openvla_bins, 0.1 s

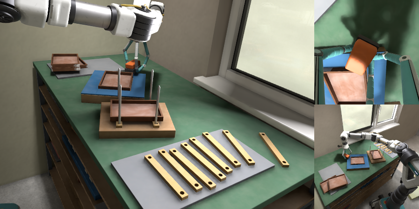R -108 -169 1303, -13 91 40, 83 32 -45, 37, tips 0 -40 198, 5 16 194, -4 17 194. Base. Camera 1290, 8 -89 -44

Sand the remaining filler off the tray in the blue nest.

120 128 129 128 128 128 32 128 128 128 128 128 128 128 128 128 128 128 128
